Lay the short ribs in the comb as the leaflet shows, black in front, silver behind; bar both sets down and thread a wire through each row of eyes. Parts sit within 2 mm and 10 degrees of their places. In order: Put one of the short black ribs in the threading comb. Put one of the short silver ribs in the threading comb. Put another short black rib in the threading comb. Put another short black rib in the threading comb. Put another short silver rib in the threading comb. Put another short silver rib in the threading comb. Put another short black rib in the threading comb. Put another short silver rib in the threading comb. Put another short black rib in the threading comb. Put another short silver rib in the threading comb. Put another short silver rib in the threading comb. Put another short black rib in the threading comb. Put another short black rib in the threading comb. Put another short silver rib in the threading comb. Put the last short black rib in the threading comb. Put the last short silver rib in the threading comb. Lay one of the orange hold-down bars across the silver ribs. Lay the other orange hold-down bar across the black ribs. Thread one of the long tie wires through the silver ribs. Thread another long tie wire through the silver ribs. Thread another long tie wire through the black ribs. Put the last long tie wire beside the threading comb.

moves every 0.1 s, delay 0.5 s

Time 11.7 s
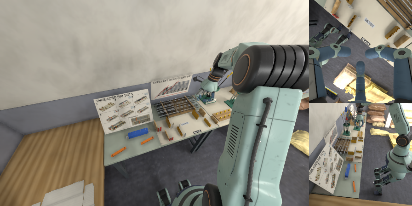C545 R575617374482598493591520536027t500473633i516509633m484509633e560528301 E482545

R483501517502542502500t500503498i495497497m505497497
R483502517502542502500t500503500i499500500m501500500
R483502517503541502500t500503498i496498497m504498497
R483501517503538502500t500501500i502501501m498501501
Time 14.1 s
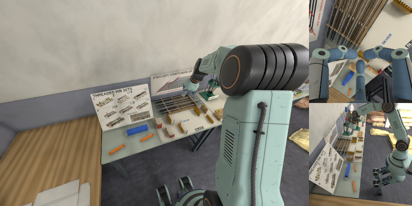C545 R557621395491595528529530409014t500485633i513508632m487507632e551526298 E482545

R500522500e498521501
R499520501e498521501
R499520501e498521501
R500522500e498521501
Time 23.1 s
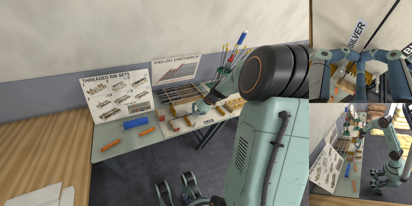C545 R569639363478596516525521406002t500489631i506504632m493504634e557524291 E482545

hold
R501495497
R502484492
R500474498m501500500
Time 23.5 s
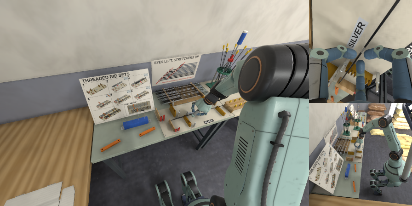C545 R569639363477596516525521406018t500483633i515508632m485508633e557524291 E482545

R496469512
R490477528501500499500
R485494540504499496500
R482507546505499495500
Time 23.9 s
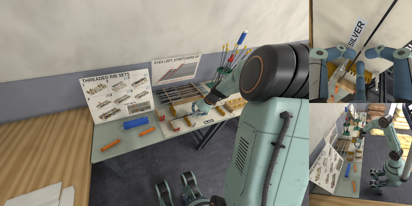C545 R569638362477596516525521406020t500482633i516509633m484509633e557524290 E482545

R480511548506500495500
R481511548506500494500
R481512548506500494500
R484515540505500496500
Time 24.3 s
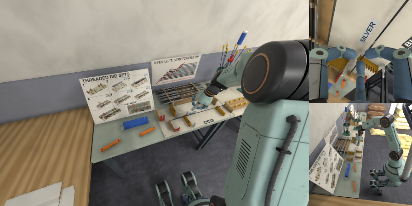C545 R567627369479596517525523406020t500482633i516509633m485509633e555522288 E482545

R489521527504500497500
R494523514503500498500
R498519505
R500511501
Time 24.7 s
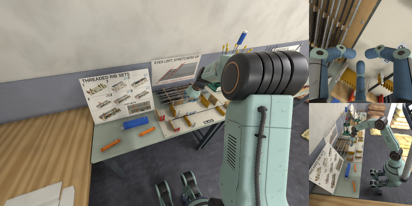C545 R559631390487596524528527408020t500482633i516509633m485509633e553530298 E482545

R500505500
hold
Rt500500501
hold
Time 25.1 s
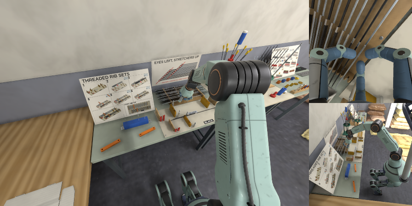C545 R555640400491596528529529409020t500482633i516509633m485509633e551538307 E482545

Rt500504501i496497500m504497500
hold
Ri496497500m504497500
Rt500503501i495498500m505498500
Rt500503501i495498500m505498500
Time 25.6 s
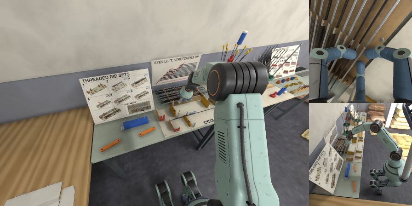C545 R555641400491595529529530409019t500483632i516509633m485509633e551539308 E482545

Rt500503501i495498500m505497500
Rt500498501i495497500m505497500
Ri495496499m505496499
Rt500501500i498498498m502498498
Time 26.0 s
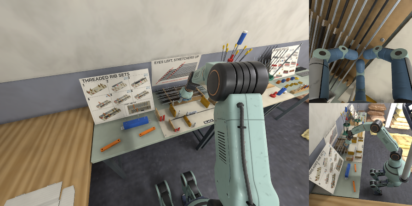C545 R555641401491595529529531409011t500486632i512507633m488506633e551539308 E482545

Rt500504498i496497495m504496495
R500499501
R500494500
R500488500t500503499
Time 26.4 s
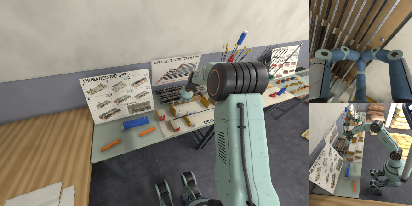C545 R555641400491595529529530409004t500488632i508506634m493506634e551539308 E482545

R500483500
R500477499
R501470499
R501465495
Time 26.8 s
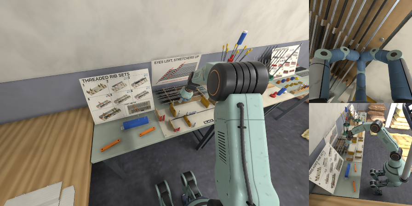C545 R555641400491595529529530409002t500489631i506505632m494505633e551539308 E482545

R501461490
R497467482497499499500
R488483473493499498500
R481500468492500498500
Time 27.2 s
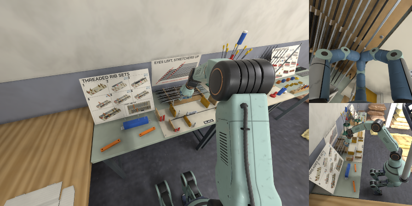C545 R555634400491595529529530409001t500490631i507505632m494504633e551536305 E482545

R480509469
R485510477
R493506489
hold
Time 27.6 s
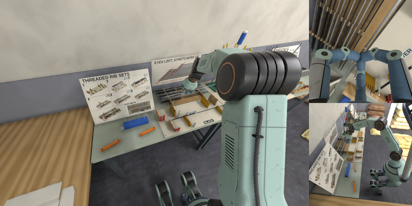C545 R555619396491596528530529409001t500490631i507505632m494504633e550529298 E482545

hold
hold
R499511501
R499521502500499500500
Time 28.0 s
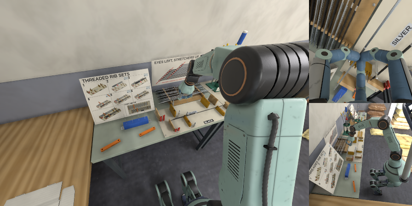C545 R547621383493597521530522407001t500490631i507505632m494504633e547524291 E482545

R500522501499499501500
R501518499499500503500
R501514498499500505500
R501511499499500506500
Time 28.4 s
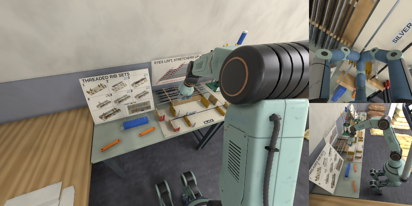C545 R547622382493598521530522407001t500490631i507505632m494504633e547524291 E482545

R500506500
hold
hold
hold
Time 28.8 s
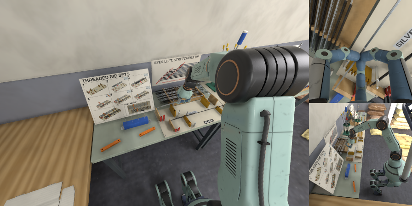C545 R547630383491598520530522407001t500490631i507505632m494504633e547527295 E482545

hold
Rt500499500i499499498m501499498
Rt500496501i505502500m495502499
Rt500493501i508504500m491504500
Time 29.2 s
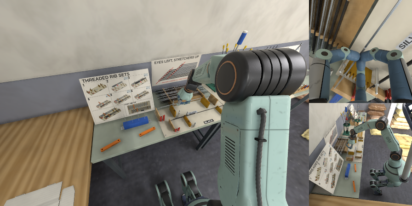C545 R547633382486597519529522407001t500490631i507505632m494504633e548528296 E482545

Rt500493502i509504501m491504501
Rt500496501i507504501m493504501
Ri503502501m497502501
hold
R500499499
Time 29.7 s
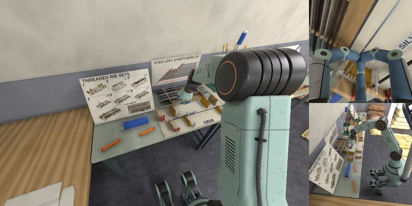C545 R547633382486597519529522407005t500488631i508505631m492505632e548528296 E482545

R502491495
R503483493i500499500
R502482505
R501487521501500499500
R505501532503500498500
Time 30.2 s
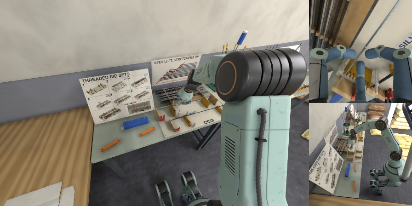C545 R547633382486597519529522407020t500482633i516509633m484509633e548528296 E482545

R511514536505501498500
R514521538506501497500
R514523536506500497500
R509523523505500498500
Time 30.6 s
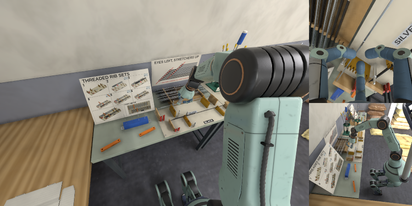C545 R548627382486597519529523407020t500482633i516509633m484509633e548526294 E482545

R504523509
R500518502
R500513500
R500507500
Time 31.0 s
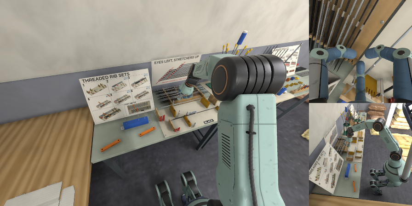C545 R552631397489596525529527408020t500482633i516509633m484509633e550534303 E482545

hold
hold
hold
hold
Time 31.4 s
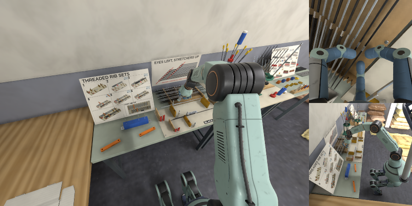C545 R554640403491595529530530409020t500482633i516508633m484509633e551540309 E482545

hold
Rt500504501i495498500m505497500
hold
Ri495498500
Rt500504500i495497499m505497499
Ri496497500m505497500
Rt500503501i496497500m505497500
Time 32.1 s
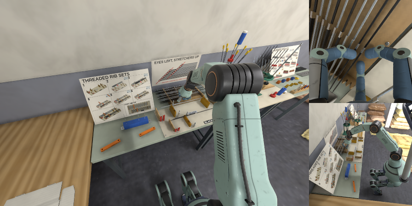C545 R554641403491595529530531410020t500483632i516508633m484509633e551541310 E482545

Rt500498501i496497500m505497500
Ri495497499m505497499
Rt500501499i498498498m502497497
Rt500504498i496497496m504496495
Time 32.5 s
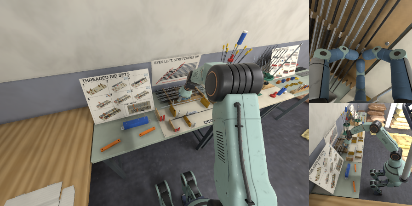C545 R554641403491595529530531410009t500487632i511506633m489506633e551541309 E482545

R499499501
R499493501i496497496
R500486501
R500479500m504496496
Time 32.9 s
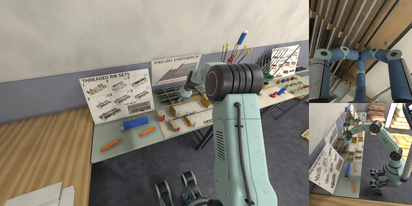C545 R554641403491595529530530410003t500487632i507505634m494505634e551541310 E482545

R501471497
R502465494
R505462488498500500500
R508463479497500499500
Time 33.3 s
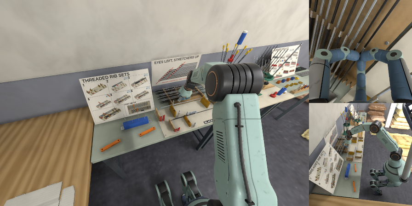C545 R554640403491595529530530409002t500489631i507504633m494505633e551540309 E482545

R511473470495500499500
R514486461494500498500
R517497457494500498500
R518500454
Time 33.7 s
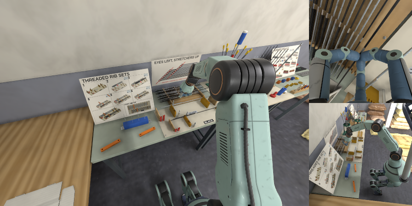C545 R554629402491595529530531410001t500489631i507504632m494504633e551535305 E482545

R518504454
R518509455
R515517461
R511526470
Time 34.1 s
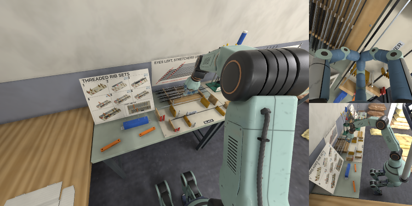C545 R559617389493597524530525408001t500489631i507504632m494504633e551527295 E482545

R507524481
R503513491
hold
R500500500
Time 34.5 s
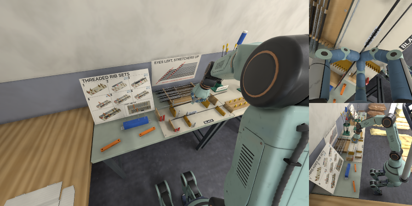C545 R567619370493597521530522407001t500489631i507504632m494504633e551519282 E482545

hold
R500506501
R499517502
R499523501500500501500
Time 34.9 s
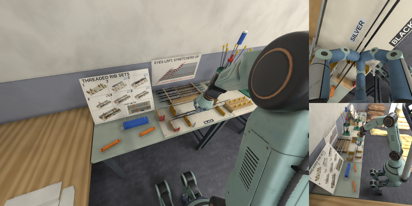C545 R570628360493598521530522407001t500489631i507504632m494504633e551517280 E482545

R500520500499500502500
R501515499499500504500
R501512499499500505500
R501508499499500505500
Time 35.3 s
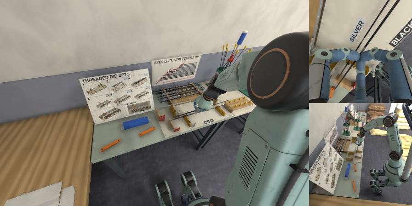C545 R570630361494598521530522407001t500489631i507504632m494504633e551518281 E482545

R500504499
hold
R500500500
hold
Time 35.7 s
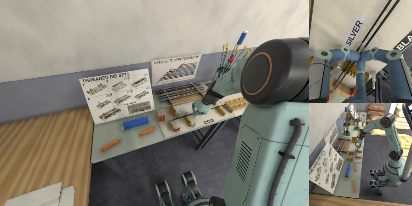C545 R570638361489598519529522407001t500489631i507504632m494504633e553521286 E482545

Ri497498498m503497497
Rt500498501i502501499m498500499
Rt500494501i507503500m493503499
Rt500493501i509504500m491505500
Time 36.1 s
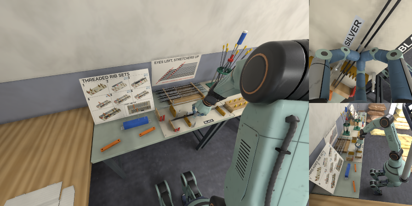C545 R570639360486597519529522407001t500489631i507504632m494504633e554522288 E482545

Rt500494501i509504501m491505500
Ri505503501
Rt500499500m498501500
Ri499500500
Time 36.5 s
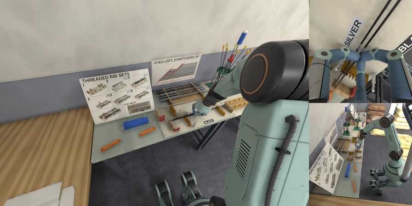C545 R570639360486597519529522407003t500489631i507505632m493504632e554522288 E482545

R501494497i499500500
R502485493
R501475497
R496469510
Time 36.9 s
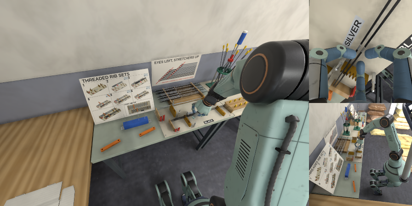C545 R570639360486597519529522407020t500482632i516509632m484509632e554522288 E482545

R490476526500500499500
R486491539502500499500
R483504546503500499500
R482509547503500499500
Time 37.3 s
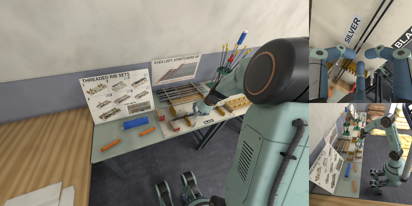C545 R570635359486597519529522407020t500482632i515509632m484509632e554520285 E482545

R482510547504500499500
R483510547504501499500
R482510547504501499500
R482510547505500499500
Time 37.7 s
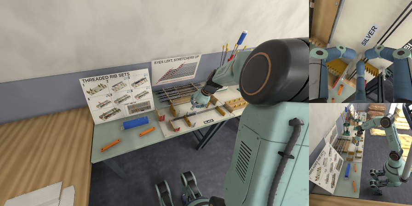C545 R566627371487597520529523407020t500482632i515509632m484509632e553521286 E482545

R485514538504500499500
R491520523503500499500
R496522511
R498517504
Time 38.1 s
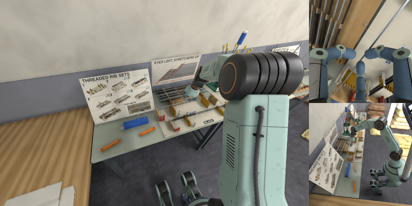C545 R558631392489596524529526408020t500482632i515509632m484509632e552530299 E482545

R500511501
hold
Rt500500501
hold
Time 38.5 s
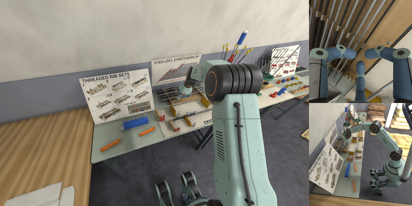C545 R553638406491596528530529409020t500482632i515509632m484509632e551541309 E482545

hold
Rt500503501i496497500m504498500
hold
R500502499t500503501i496497500
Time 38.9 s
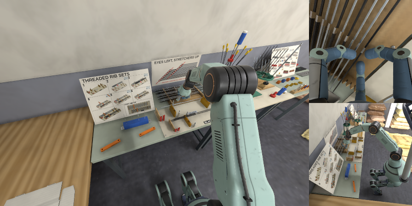C545 R553642406491595529530530409019t500483631i515509632m484509632e551543311 E482545

Rt500503501i496498500m504498500
Rt500503501i496498500m504498500
Rt500503501i496498500m504498500
Rt500498501i495497500m504497500
Rm504497501
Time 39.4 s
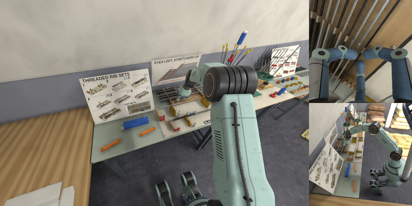C545 R553641407491595529530531410013t500485632i512507633m487508632e551543311 E482545

Ri496497499m504497500
Rt500499501i499498499m500499500
Rt500502500i496497497m503498497
Rt500503499i495496495m504497496
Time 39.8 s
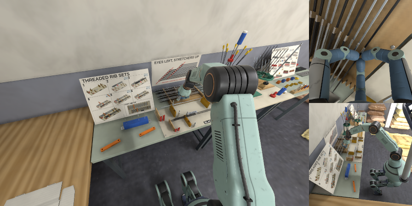C545 R553642406491595529530531409005t500489632i508506633m491506632e551543311 E482545

R500498501
R500493501t500503499
R500485501i495496496
R500476500
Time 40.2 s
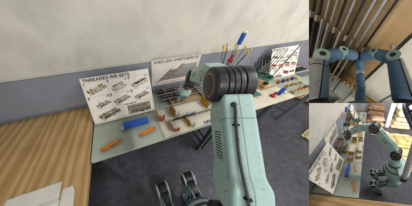C545 R553642406491595529530530409004t500487632i507504634m493504633e551543311 E482545

R501469496
R503464490
R507463481498500500500
R510466471496500499500
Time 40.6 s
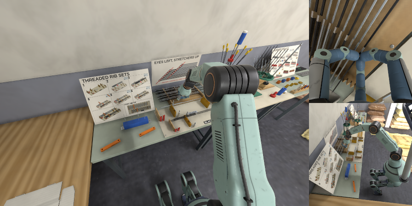C545 R553640406491595529530530409002t500488631i506504633m493504632e551542311 E482545

R513475463495500498500
R516488457494500498500
R518497454495500499500
R519500452497500499500
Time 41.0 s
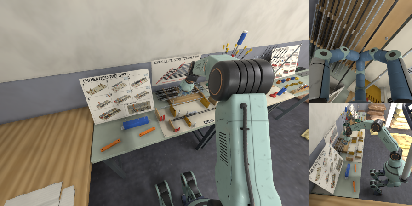C545 R554626403491595529530530409001t500489631i506504633m493504632e551537306 E482545

R519503450
R519507452
R517516459
R512527468
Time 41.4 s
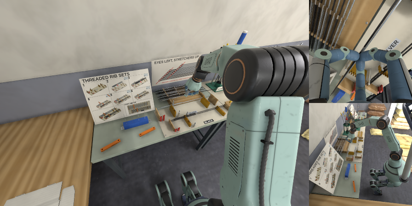C545 R560617386493597523530524408001t500489631i506504633m493504632e551526294 E482545

R507527479
R503513491
R501503498
R500500500
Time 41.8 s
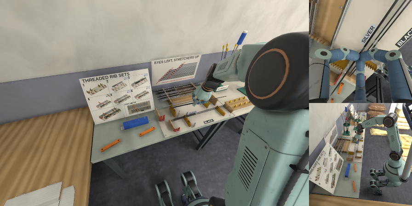C545 R568619366493597522530523407001t500489631i506504633m493504632e551518281 E482545

hold
R499506500
R499517501500501500500
R499522501500501501500
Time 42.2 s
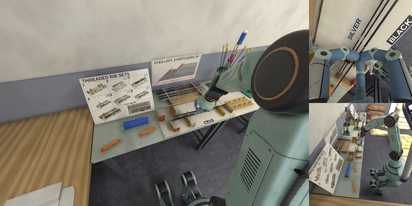C545 R570628358494598521530522407001t500489631i506504633m493504632e551517278 E482545

R500520499499500502500
R501516498499500504500
R501513499498500505500
R501509500498500505500
hold
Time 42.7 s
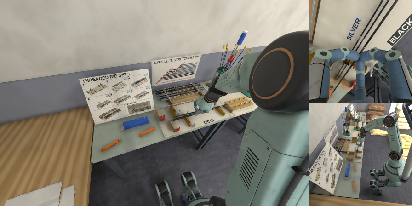C545 R570631359494598521530522407001t500489631i506504633m493504632e551518281 E482545

Rm504498496
hold
hold
Ri497498497m503498497
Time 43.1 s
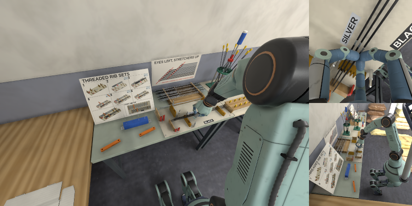C545 R570638358489598519528521407001t500489631i506504633m493504633e553521286 E482545

Rt500498500i502501498m499501498
Rt500495501i508504500m493504499
Rt500494502i509505501m492505500
Rt500495502i510505502m492505501
Ri505503501m496502501
Ri502501500
